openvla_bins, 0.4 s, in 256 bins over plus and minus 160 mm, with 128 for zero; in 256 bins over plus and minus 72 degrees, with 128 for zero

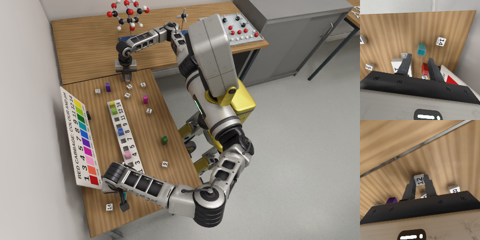R -303 -239 1205, -13 53 84, 97 -10 21, 23. L -224 274 816, -13 52 85, -98 5 -18, 42. Base. Camera 950, 13 -52 -84

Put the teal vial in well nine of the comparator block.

130 122 106 128 128 128 29 128 135 126 128 129 129 98 128 128 128
